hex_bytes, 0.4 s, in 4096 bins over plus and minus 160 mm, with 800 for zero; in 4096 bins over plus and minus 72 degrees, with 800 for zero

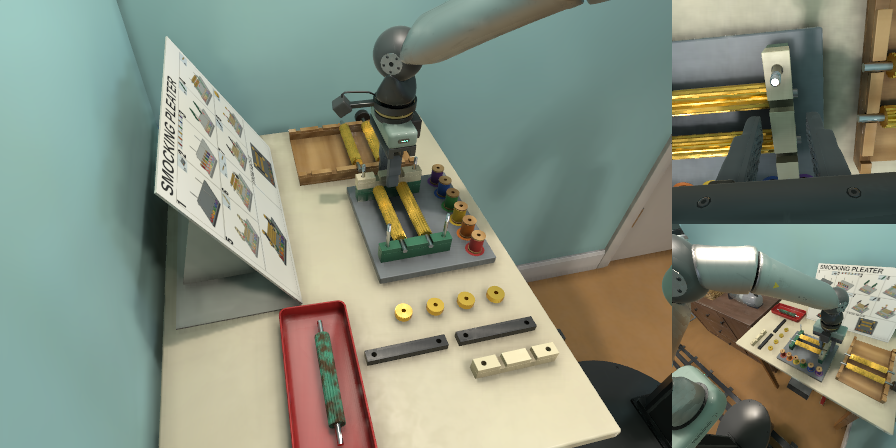R 89 542 671, 0 100 0, -22 0 98, 34. Camera 612, -1 71 71, 100 1 0

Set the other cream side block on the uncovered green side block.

80380061E800800800AFB
